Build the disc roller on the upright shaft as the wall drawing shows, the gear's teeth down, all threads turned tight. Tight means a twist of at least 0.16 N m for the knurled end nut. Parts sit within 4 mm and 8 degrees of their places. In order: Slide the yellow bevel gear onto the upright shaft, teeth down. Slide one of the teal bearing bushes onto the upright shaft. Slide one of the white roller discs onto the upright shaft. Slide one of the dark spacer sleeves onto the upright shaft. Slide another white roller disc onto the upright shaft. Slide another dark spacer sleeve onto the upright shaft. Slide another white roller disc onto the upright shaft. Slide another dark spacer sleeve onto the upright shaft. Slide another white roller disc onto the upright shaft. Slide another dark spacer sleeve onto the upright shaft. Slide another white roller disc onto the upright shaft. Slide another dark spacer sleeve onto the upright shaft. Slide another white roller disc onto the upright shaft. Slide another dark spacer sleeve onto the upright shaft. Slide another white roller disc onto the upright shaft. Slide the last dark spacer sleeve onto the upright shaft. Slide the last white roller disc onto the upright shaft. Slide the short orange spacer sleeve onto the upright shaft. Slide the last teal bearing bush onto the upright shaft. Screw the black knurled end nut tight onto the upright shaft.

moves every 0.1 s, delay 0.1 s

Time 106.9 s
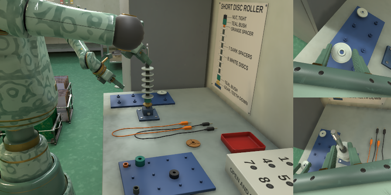C521 R502560509558569542559500419028e488519417 L467602558563570535549500413051e395535592

R484494469500505500500 L518456475500512500500
R489504457500509500500 L519456475500513500500
R495515447500511500500 L519457475500512500500
R500522441500513500500 L518457475500511499500
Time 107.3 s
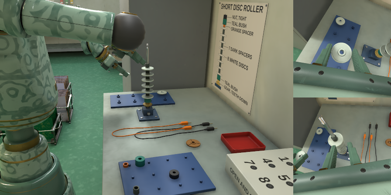C521 R495559496561569539553500415028e489518409 L475583547568570522531500405051e400527593

R502525437499515500500 L518455475500510499500
R502526437499516500500 L518456476499508500500
R502526437499516500500 L518456476499507500500
R502526438500515500500 L517457476500506500500e525474492
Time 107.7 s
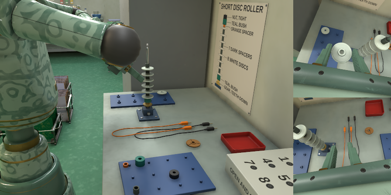C521 R496569470568569525534500406028e486524390 L483563536571569512516500401051e408519592

R501526437500515500500 L517456476500506500500e524473491
R500526436499515500500 L518456476500506500500
R501525438499515500500 L518462475500506500500
R501526437499515500500 L519471473500506500500
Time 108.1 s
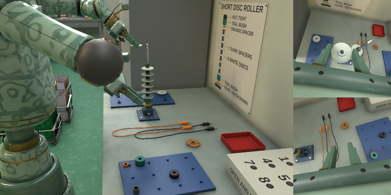C521 R496581443571569510513501401028e477528370 L491545526572569505507500400051e419508587

R500525438500515500500 L519484473500505500500
R500525437500515500500 L519496474500505499500
R500525438499514500500e475489471 L515504479499503499500
R500525439499514500500 L509505487
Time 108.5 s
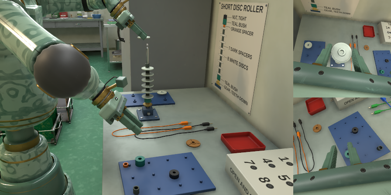C521 R496592415572569493490501401028e464527353 L500537514572570499499501400051e429504579

R499525445500512500500 L504503494
R498525453500508500500
R498521465500505500500
R499515478
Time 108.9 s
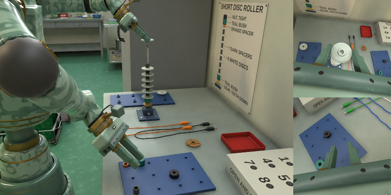C521 R496603391569569481473500404028e455523344 L502538510572569498498500400051e432505576

R499509490
R499503496 L500500500
hold
hold
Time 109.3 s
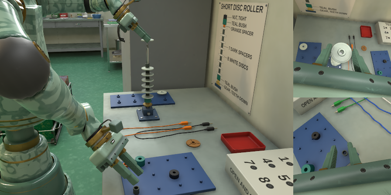C521 R496608385569569479471501404028e453523343 L502538510572569498498500400051e432505576

hold
R500505501 L499502500
R499510501 L499506501
R499515501 L500510501
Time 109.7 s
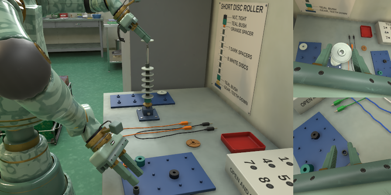C521 R496610385569569479471501404028e453523343 L502539510572569498498500400051e432505576

R499518501 L500514500
R499516500 L499521500
R499510500500500500485 L499527500
R500504500 L499532500
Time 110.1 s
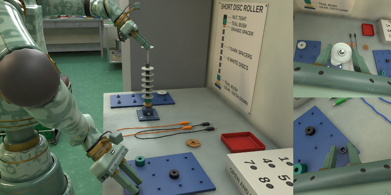C521 R496617385569569479471500404028e455527346 L503547511572569498498500400051e432510576

L499535500
L499527500
L499514500501501500512
R499500500500500500496 L499505500
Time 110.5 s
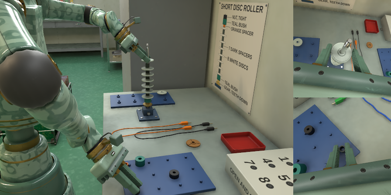C521 R496617385569569479471500404015e455528346 L502560511572569498498500400051e431518576

L499501500500500500500
hold
R500499500
R500496500 L500499500
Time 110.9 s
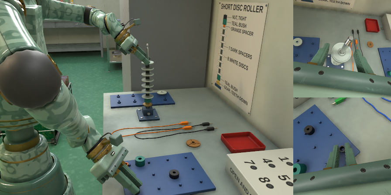C521 R496617385569569479471500404015e455528346 L502561511572569498497500400063e431519576

R500490501 L499498500
R500480507500498500500 L495496500
R501472515500496500500e500488496 L489493500
R503467528500493500500e505489500 L479489501
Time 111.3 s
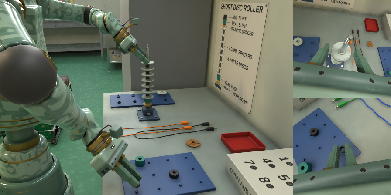C521 R496611387569570481473500404015e454526345 L501560511572569498497500400063e431519576

R503465540499490500500 L470488504
R504464548499488500500 L470493513500498500500
R505464553500487500500 L475501524500495501500
R507464555501486500500 L485511537500493501500
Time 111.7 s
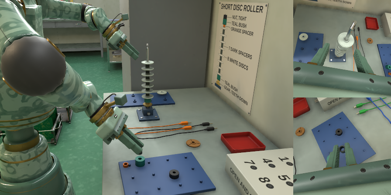C521 R497595405571570491488500401015e458523346 L489556514572569500499500400063e426516581

R508464554500486499500 L496518546500492500500
R508464556500486499500e528495527 L506523547500491500500
R508464557500486500500e530491531 L513527544500490500500
R506465554500488500500e529490533 L521531537500491500500
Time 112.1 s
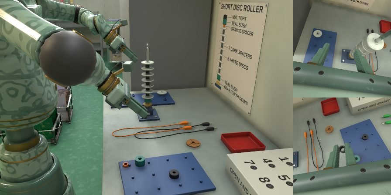C521 R501580430572569507510500401015e468522356 L489564533572569508512500401063e413519589

R501464552501488500500 L527535532500491500500
R498463551501489500500 L530536529501491500500
R497463550500490500500 L530536529501491500500
R498464550500491500500 L530537529500491500500
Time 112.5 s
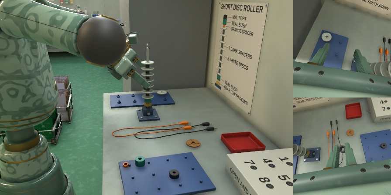C521 R501564453569569519527500404015e480517371 L501579547569570519526500403063e413524588

R500464551500492500500 L530537528500491500500
R501464551501492500500 L529536527500491500500
R501464551501491500500 L527535527500492499500
R502464551500491500500 L523533527500494499500
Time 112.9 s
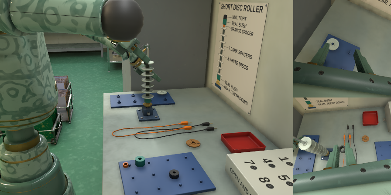C521 R501548475566570528539500408015e488509390 L515596561566570528539500408063e420531581

R502466550500491500500 L518530525500496500500
R501473550501490500500 L512521519500497500500
R501482547501490500500 L505513511
R502494539501492499500 L502506504
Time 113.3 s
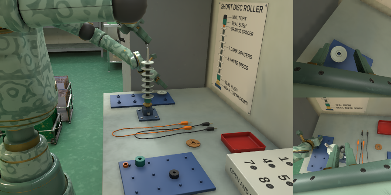C521 R502535497561570537552500415015e490501407 L522607571564570532544500410063e425537574

R502503532501493499500
R501506521
R500504511
R500503504
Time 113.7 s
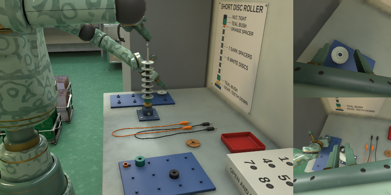C521 R503536510558570542559500419015e489503417 L522609571564570532544500410063e425538573

R500501501500499500500
hold
R500500499
hold
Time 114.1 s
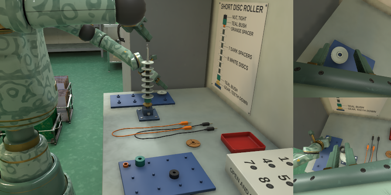C521 R503536511558570543559500419015e489504418 L522608571564570532544500410063e425538573

L499499500
R500500499
hold
R499500499
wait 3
R499501499 L500504500
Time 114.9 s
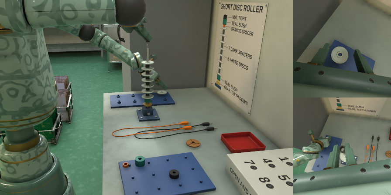C521 R503537510558570542559500419015e489504418 L522608571564570532544500410063e425538573

R499503499 L500510500
R499507499 L500515499
R499511499 L500518500
R499518499 L499516499
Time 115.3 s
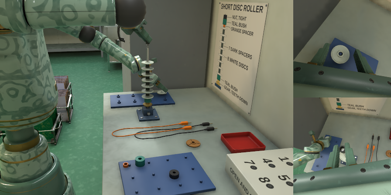C521 R503539510558570542559500419015e489505418 L522613571564570532544500410063e426540571

R499523500 L499509500500500500485
R499529500 L499504500
R499533500
R499525500
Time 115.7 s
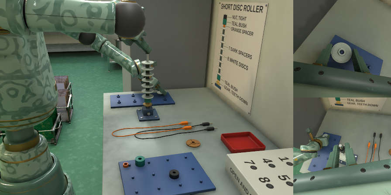C521 R503550510558570542559500419015e489511418 L522617571565569532544500410050e427542568

R499514499500500500513 L499501499500500500497
R499505499 L499501499500500500497
L499502499500500500497
hold
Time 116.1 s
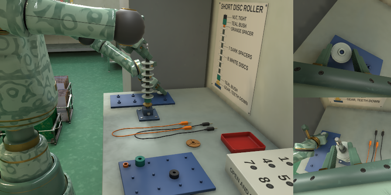C521 R502556510558570542559500419028e488516417 L522617571565569532544500410050e427542568

L500501500
L500497500
L500490499
R497496498 L499477496500501500500
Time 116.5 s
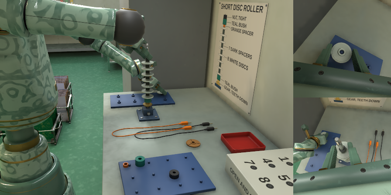C521 R502556510558570542559500419028e488516417 L522616571565569532544500410050e426542569

R492493494 L497467492
R486490487501501500500 L495459486500501500500e496478517
R482490478501502500500 L494454479500502500500
R483500469500504500500 L493451475500503500500
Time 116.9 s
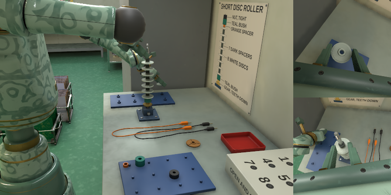C521 R498553506558569542558501419028e489514415 L521601566565569531543500410050e425536575

R488513462499507500500 L492452474500503500500
R492522458499509500500 L492453474500503500500
R495527455500510500500 L492452473500503500500
R496528454500511500500 L492452473500505500500
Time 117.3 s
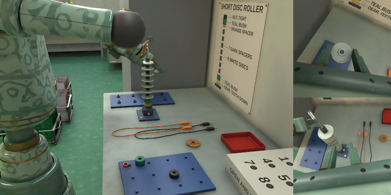C521 R493559489563569536549500413028e489516406 L517581555567569528538500408050e423527580

R496529454500511500500 L492452473500506501500
R496529454499510500500 L492452473500508501500
R496529454499510500500 L492452472500509500500e503474503
R496529453500511500500 L492451471500510500500
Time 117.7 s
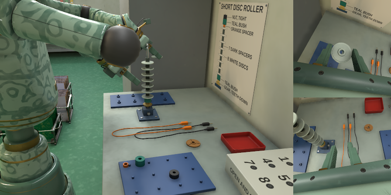C521 R492572469567569526535500406028e486524393 L513560543569569520528500404050e424518582

R495529453500511500500 L491452471499510500500
R496529453499510500500 L491456470499510500500
R496528455499510500500 L490462469500510500500
R495529454500511500500 L489475465500511500500
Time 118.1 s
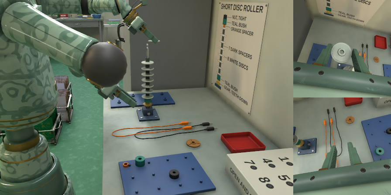C521 R490584449570569515520500402028e480530378 L509541530572569510513500401050e426507582

R495529454500511500500 L488489463500511500500
R496528454500510500500e483502474 L489499465500508500500
R496527456500509500500e485499477 L490505470500506500500
R495527460499507500500 L492506478
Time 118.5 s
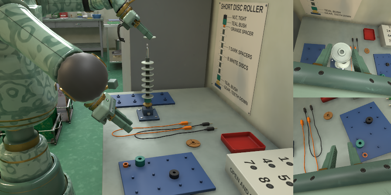C521 R488597428572569503504501400028e471533365 L504537515572569500500500400050e430504579

R494526467499504500500 L495504488
R495520477500502500500 L498501495
R497513486 L499500499
R499505494
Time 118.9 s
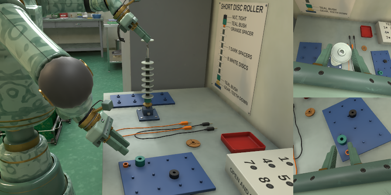C521 R486607416572569499498500400028e466533358 L502538510572569499498500400050e432505576

hold
L500500500
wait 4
R500499501
hold
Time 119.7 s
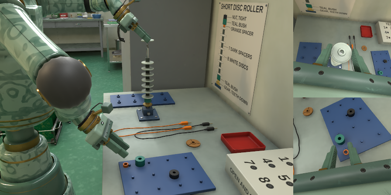C521 R486608415572569499498500400028e465533357 L502539510572569499498500400050e432505576

hold
hold
R500505498 L499501500
R500511497 L499504500
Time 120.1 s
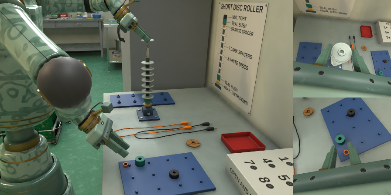C521 R486608415572569499498500400028e465533357 L502539510572569499498500400050e432505576

R500517497 L499508500
R500519498 L499511500
R500516499 L499515500
R500511499500500500484 L500518500
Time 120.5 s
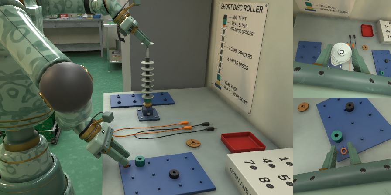C521 R487616414572569499498500400028e465536359 L502543510572569499498500400050e432507576

L500522500
R499501500 L499524500
L499517500
L499510500500500500513
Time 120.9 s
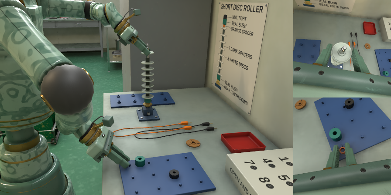C521 R486618414572569499498500400016e465537360 L502552511572569499498500400050e432513576

R500499500500500500496
L500501500
L500500500
R500499500
R500495500
